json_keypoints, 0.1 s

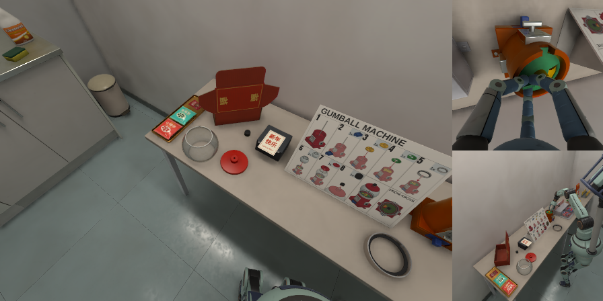R 357 -510 148, 28 24 -93, 73 58 37, 5, tips 0 -6 146, 7 6 147, -14 9 150. Base. Camera 42 225 736, 55 12 -83, 22 -98 0
{"arm": {"points": [322.4, -538.2, 259.0, 347.5, -517.0, 142.9, 365.6, -502.7, 152.1], "thumb": [0.0, -5.9, 145.6], "index": [6.8, 5.8, 146.6], "middle": [-13.9, 8.7, 150.4]}, "base": [0.0, 0.0, 0.000]}

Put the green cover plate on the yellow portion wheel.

{"arm": {"points": [322.4, -538.1, 259.6, 349.3, -515.5, 144.4, 363.9, -504.0, 151.8], "thumb": [0.0, -2.3, 143.8], "index": [2.2, 6.0, 144.9], "middle": [-3.9, 1.7, 145.6]}, "base": [0.3, 0.1, 0.000]}
